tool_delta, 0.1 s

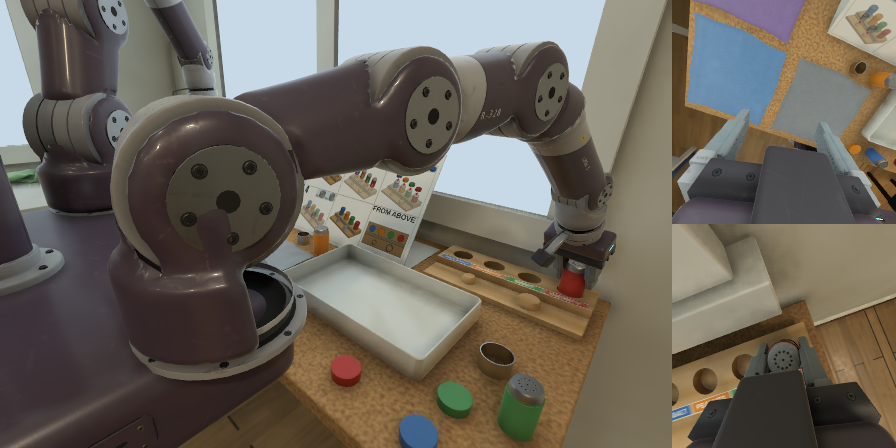R 479 324 563, 41 87 28, 58 0 -82, 41. L -317 147 865, 5 100 7, 82 0 -57, 94. Base. Camera 393, 1 37 93, 100 -2 0

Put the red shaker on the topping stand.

R497499503500500500494 L500500500 B500500500
